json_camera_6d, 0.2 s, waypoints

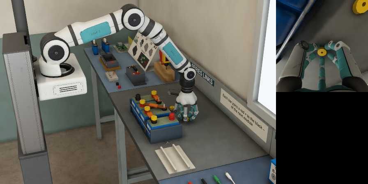R 248 128 1947, 2 90 44, 99 -8 10, 36, tips 0 -26 147, 25 -8 147, 16 21 147, -15 21 147, -25 -8 147. Base. Camera 1858, -3 -90 -44
{"arm": {"position": [0.248, 0.128, 1.947], "rotation": [-0.121, -0.432, 0.893, 0.992, -0.075, 0.098], "gripper": 0.036, "thumb": [0.000, -0.026, 0.147], "index": [0.025, -0.008, 0.147], "middle": [0.016, 0.021, 0.147], "ring": [-0.015, 0.021, 0.147], "little": [-0.025, -0.008, 0.147]}, "base": [0.000, 0.000, 0.000]}

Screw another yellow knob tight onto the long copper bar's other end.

{"arm": {"position": [0.247, 0.135, 1.950], "rotation": [-0.105, -0.436, 0.894, 0.994, -0.074, 0.081], "gripper": 0.010, "thumb": [0.000, -0.018, 0.147], "index": [0.016, -0.006, 0.147], "middle": [0.010, 0.014, 0.147], "ring": [-0.010, 0.013, 0.147], "little": [-0.017, -0.005, 0.147]}, "base": [0.000, 0.000, 0.000]}
